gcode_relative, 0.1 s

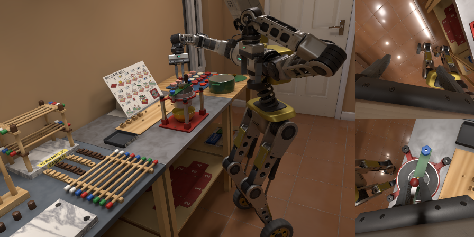R 377 -220 275, 12 42 -90, 96 -30 -1, 20. L 240 300 391, 0 0 -100, -8 -100 0, 110. Base. Camera 762 1197 709, -21 -88 -43, -95 28 -10

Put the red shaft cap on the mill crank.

T1 G91 G1 X0.1 Y-0.1 Z-2.0 A0.0 B0.0 C0.0 S0.3
